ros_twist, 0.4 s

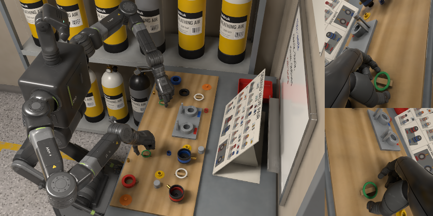R 393 -102 878, 0 0 -100, 67 74 -1, 36, tips 15 12 124, 15 82 126, 6 44 74, -10 40 66, -21 39 60. L 397 230 848, 0 0 -100, -63 78 0, 30, tips 15 -16 125, 15 -77 126, 6 -44 74, -10 -41 65, -22 -39 59. Base. Camera 735 -979 2049, -19 68 -70, 97 23 -5

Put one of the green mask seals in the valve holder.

right_twist: {linear: {x: 0.000, y: 0.000, z: 0.000}, angular: {x: 0.00, y: 0.00, z: 0.00}}
right_gripper: {position: 0.036}
right_thumb: {thumb_x: 0.000, thumb_y: 0.000, thumb_z: 0.000}
right_index: {index_x: 0.000, index_y: 0.000, index_z: 0.000}
right_middle: {middle_x: 0.000, middle_y: 0.000, middle_z: 0.000}
right_ring: {ring_x: 0.000, ring_y: 0.000, ring_z: 0.000}
right_little: {little_x: 0.000, little_y: 0.000, little_z: 0.000}
left_twist: {linear: {x: 0.000, y: 0.000, z: 0.000}, angular: {x: 0.00, y: 0.00, z: 0.00}}
left_gripper: {position: 0.022}
left_thumb: {thumb_x: 0.000, thumb_y: -0.006, thumb_z: 0.000}
left_index: {index_x: 0.000, index_y: 0.010, index_z: 0.000}
left_middle: {middle_x: 0.000, middle_y: 0.000, middle_z: 0.003}
left_ring: {ring_x: 0.000, ring_y: 0.003, ring_z: 0.000}
left_little: {little_x: 0.002, little_y: 0.000, little_z: 0.001}
cmd_vel: {linear: {x: 0.000, y: 0.000}, angular: {z: 0.000}}
